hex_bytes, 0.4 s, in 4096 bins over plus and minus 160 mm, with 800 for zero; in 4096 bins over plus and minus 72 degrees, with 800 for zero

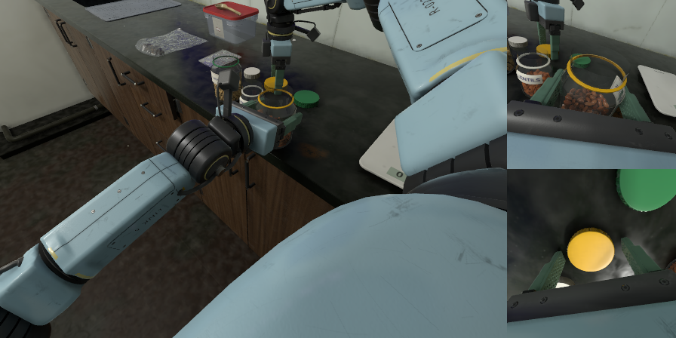R 66 347 662, -1 100 -1, 4 -1 -100, 88. L 48 280 413, 60 20 78, 79 -1 -61, 78. Camera 363, 0 74 68, 100 0 0

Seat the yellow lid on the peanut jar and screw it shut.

80780482580080080032680080180180080080060F
